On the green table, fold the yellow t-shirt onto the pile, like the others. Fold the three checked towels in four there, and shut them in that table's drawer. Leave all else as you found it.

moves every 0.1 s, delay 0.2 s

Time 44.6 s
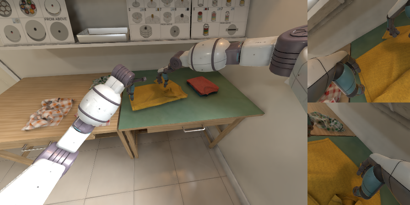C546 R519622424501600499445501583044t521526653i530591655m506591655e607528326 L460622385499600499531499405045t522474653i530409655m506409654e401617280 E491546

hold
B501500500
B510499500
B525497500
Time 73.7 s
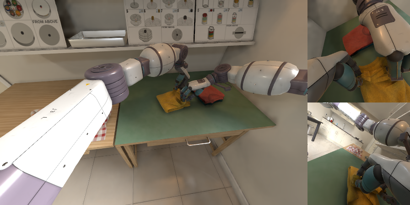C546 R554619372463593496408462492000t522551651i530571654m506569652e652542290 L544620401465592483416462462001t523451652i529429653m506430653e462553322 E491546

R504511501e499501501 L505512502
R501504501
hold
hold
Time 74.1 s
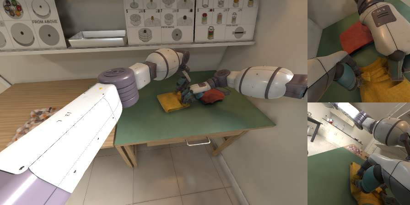C546 R557625373460592496409460492000t522551651i530571654m506569652e651545290 L547627402463591483417459462001t523451652i529429653m506430653e471556320 E491546

hold
hold
hold
hold
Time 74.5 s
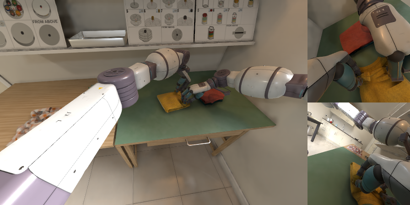C546 R557625373460592496409460492000t522551651i530571654m506569652e651545291 L547626402463591483417460462001t523451652i529429653m506430653e471556320 E491546

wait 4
R502501500 L502500501
R504502500500501501500 L504501501
R505502501 L505501501
R504501501 L504501502500500501500
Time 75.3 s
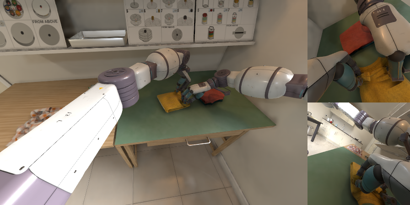C546 R557625373460592496409460493000t522551651i530571654m506569652e651545291 L547626403463592483417460462001t523451652i529429653m506430653e472556320 E491546

R503501501 L503500502
R504501501 L504500501
R504500501 L504500501
R504500501 L504500501
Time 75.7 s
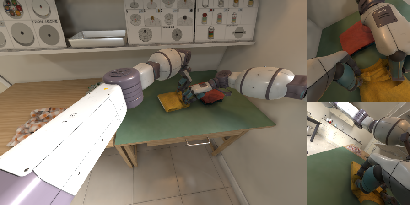C546 R559626373459591496409459493000t522551651i530571654m506569652e651545290 L549627403463591483417459462001t523451652i529429653m506430653e476556319 E491546

R504499502t501504499i500494498m500500501 L504500502t500493498i500506499m500502500
R504499502t500496501i500499500m500503501 L504499502t499502500i501500500m500498501
R504498501t499488503i500507501m500509502 L504497501t499511502i500494501m500492502
R504497501t499491502i500504501m500505501 L504496501t499507502i500497501m500496501
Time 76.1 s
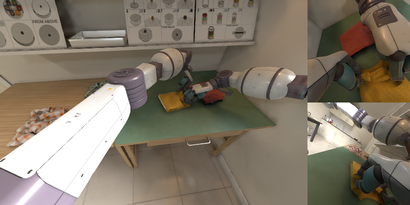C546 R561625374459591497409459493000t522551651i530571654m506569653e651545290 L551627404463591483417459462002t523451652i530429654m506430653e479555318 E491546

R504496501t500490502i500507501m500506501 L504496501t499510502i500494501m500494501
R504497502t500497500i500501500m500501500 L504497501t500503500i500499500m500499500
R504498502t500495500i500504500m500504500 L504498501t500504500i500496500m500496500
R504498501t500499500i501500500m500501500 L504498502t500499500i500501500m500501500
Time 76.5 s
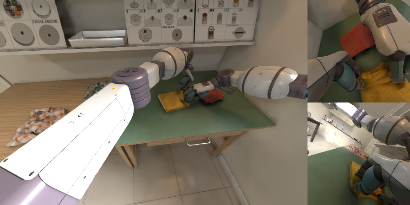C546 R563624374459591497409459493016t521540653i530577655m506576655e652545289 L552625404463591483417459462017t521461654i530424655m506423655e482554318 E491546

R504498501500500499500t500496500i500503500m500504500 L503498502500500499500t500502500i500497500m500497500
R503498501t500499500i500501500m500501500 L504498501501500499500t500501500i500499500m500499500
R503498501500500499500t500495500i500505500m500505500 L503498501501500499500t500504500i500495500m500495500
R504498501500500498500t500493500i500507500m500507500 L503498501t500507500i500493500m500493500
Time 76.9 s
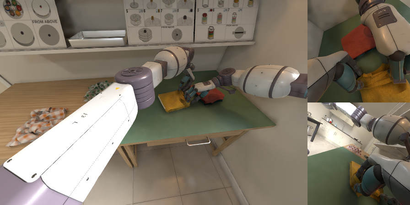C546 R564623375460592497409460493022t521537653i530579655m506579654e652544289 L554624405464592483417460462020t521462654i530422655m506422655e486553317 E491546

R504498501i500507500 L504498501501500499500t500507500i500493500m500493500
R503498501500500499500 L504499501501500498500
R502499501
L500500500
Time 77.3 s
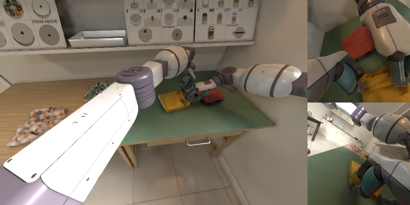C546 R566622375462592497408462493036t521530653i530586655m506586654e652544289 L556623405465592484416461462034t521469654i530415655m505414655e486553317 E491546

hold
hold
hold
hold
hold
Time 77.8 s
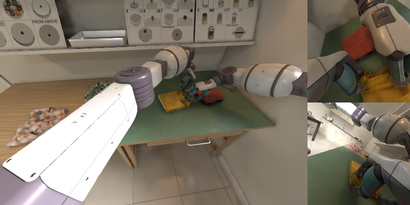C546 R566622376462592497408462493037t521530653i530587655m506587655e652543289 L556623405466593484416462461036t521470654i530414655m505413655e485553317 E491546

L499500500
hold
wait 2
R502490498501503497500t500497500i500503500m500503500 L499490499501501498500t500502500i500498500m500498500
R503481495501505495500t500499500i500501500m500501500 L497480498502501495500t500501500i500500499m500500499
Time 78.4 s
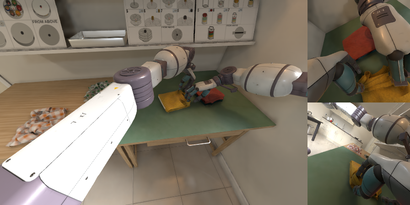C546 R566622376462592497408462493037t521530653i530587655m506587655e652543289 L556623405466593484416462461036t521470654i530414655m505413655e485553317 E491546

R503476493501506494500t500495500i500504500m500504500 L494475497503501493500t500504500i500497500m500497500e458493511
R503477492500506494500t501499500i500501500m500501500 L494478495503501493500t500501500i500499500m501500500
R505478492500507495500t501495500i500504500m500504500 L493484495502501493500t500503500i500497500m500497500
R506481491500509495500m500503500 L493489495502501493500i500498500m500498500
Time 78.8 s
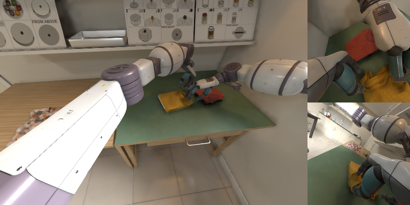C546 R568616374468595500405468499041t521528653i530589655m506589655e656539284 L555617405471595488413468462039t521472653i530413654m505412654e473552320 E491546

R506483489500510496500t500497500 L490492494502501493500
R506482487500511496500 L486494492502501493500e458501501
R507483484499512495500 L481496489502501492500e453502500
R507483482499513496500 L478496487502501492500
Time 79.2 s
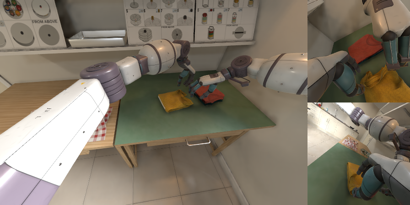C546 R570607370475597503404475511049t522523653i530592655m506593655e661535274 L552611402480598492410478462044t521474653i530410654m506410654e457552322 E491546

R508485481499515496500 L475497486502502492500
R509486480499516496500 L473498485502502493500
R508487481499516496500 L473500485502502493500
R508488482499517497500 L474499485502501493500e457511489
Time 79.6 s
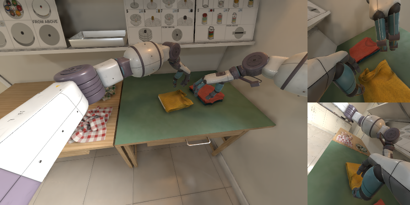C546 R574601363482598506407481531049t522523653i530593655m506593655e667535261 L544609398491600497408490463044t521474653i530410654m506409655e436555321 E491546

R507490484498516497500 L476501485501501494500e462509489
R507492485498516496500 L478502485501502495500
R507493487498515496500 L480506486500502495500
R506492489498514497500 L481508487500501496500
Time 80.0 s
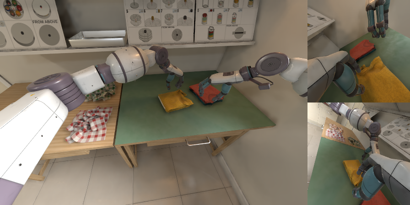C546 R577595355489599508416486553049t522523653i530593655m506593655e671538248 L533609391500600501406501465044t521474653i530410654m506409655e417560317 E491546

R505494490497514498500 L483509487501501496500
R506495490497513497500 L484510488501501497500
R505496491498512497500 L485511488500501497500
R504496492498511498500 L487511489500501497500e482508489
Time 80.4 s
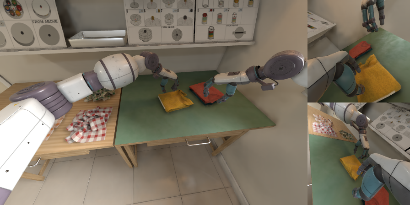C546 R580592349495600506430492571049t522523653i530593655m506593655e673541240 L525612385507600503406508467044t521474653i530410654m506409655e405565311 E491546

R504497493498510498500 L488512490
R504498494498510498500 L489510491500500498500
R504499495498509499500 L490511490500500498500
R503499496498508499500 L491510491
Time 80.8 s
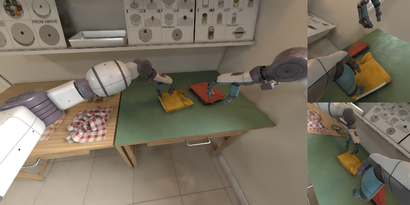C546 R582591346499600503443497582049t522523653i530593655m506593655e673542237 L519617380511599504406511468044t521474653i530410654m506409655e397569306 E491546

R502499498499505499500 L495506495500501499500
hold
L500501500500500500500
hold
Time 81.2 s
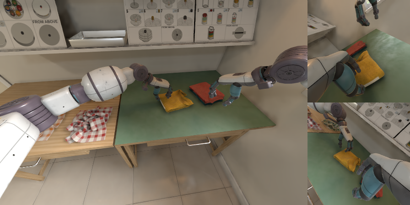C546 R584591344500600501452499588049t522523653i530593655m506593655e674543236 L516620377513599504406513468044t521474653i530410654m506409655e392573303 E491546

hold
hold
hold
L503503500t501500500i500501500m500501500
L505507500500500499500t501499500
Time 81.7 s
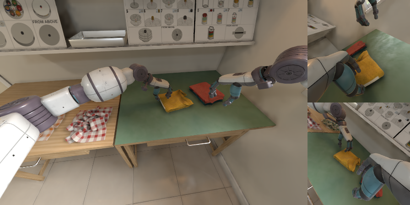C546 R584591344500600501453500588049t522523653i530593655m506593655e674543236 L516620377513599504406514469044t521474653i530410654m506409655e392573303 E491546

L506510500
L504510501501500499500t500499500
L503510501
L502511500
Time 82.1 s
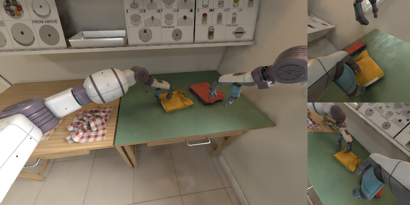C546 R584591344500600501453500588049t522523653i530593655m506593655e673543236 L518624377514599504406515469043t522474653i530411654m506410654e394575303 E491546

L501511500
L500510500
L500506500
hold
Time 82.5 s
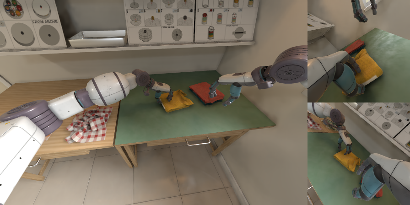C546 R584591344500600501453500588049t522523653i530593655m506593655e673543236 L518628377515599505406515469042t522473653i530411654m506410654e395578302 E491546

hold
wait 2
L500502501
hold
L501502500
